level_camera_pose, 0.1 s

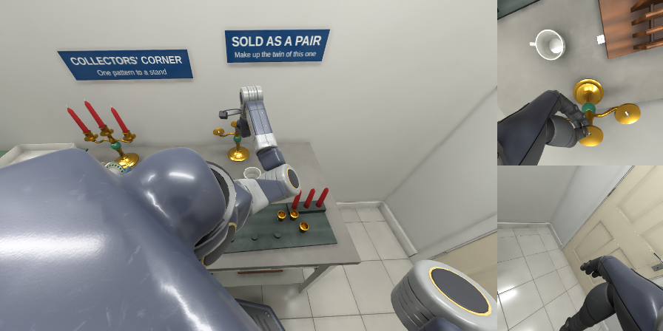R 493 472 -151, 0 100 0, 82 0 57, 96, tips 15 -12 123, 21 106 124, 4 106 125, -13 107 122, -28 104 102. L -47 468 691, -36 46 81, -28 -88 38, 0, tips 14 -41 125, 24 -52 126, 6 -55 125, -10 -43 56, -22 -41 51. Base. Head 55 46. Camera 664, 0 72 69, 100 0 0
R623618212500600500582500557096t500500500i500500500m500500500r500500500l500500500 L488617423464546581472412538000t500500500i500500500m500500500r500500500l500500500 B500500500 E500500

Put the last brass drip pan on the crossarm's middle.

L488619423464546581472412538000t502490496i499505498m501503498
